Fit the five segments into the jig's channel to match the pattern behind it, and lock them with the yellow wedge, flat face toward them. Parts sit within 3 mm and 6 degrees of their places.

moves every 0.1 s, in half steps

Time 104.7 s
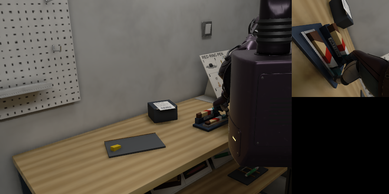C517 R583613537532592524437501578016t512519605i513559606m506537562r492534555l482533549e603513484

R510498507l500500501
hold
hold
R498500499
Rt500506500i500494500
hold
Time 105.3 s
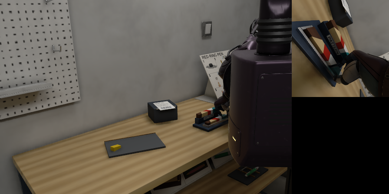C517 R585613538532591525438501578012t512522605i513557606m506537562r492534555l482533550e604513484

Rt500506500i500493500
Rt500505500i500493500
Rt500501499i500496499
Rt501505498i501493498
Rt501510497i502489496m500500498r500500498l500500498
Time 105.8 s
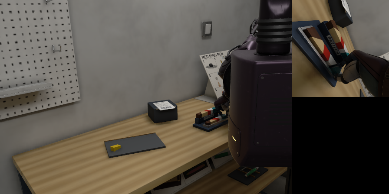C517 R584613538532591525438501578008t513525604i513553606m506537562r492534555l482533550e604513484

Rt501513496i502486495m500500497l501500498
Rr500500497
Rm500500497l501500498
Rr499500498
Rm500500497r499500498l500500498
hold
R497498498502500501500m500500497r500500498l500500498
R495498494505498504500
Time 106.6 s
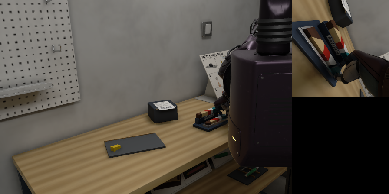C517 R584613538532591525438500578007t512525604i513553606m506537556r491534551l482533546e605514483

R493498490507498508500
R490498487506498509500m500501498r500501498l500501499
R488500489
R490500493
hold
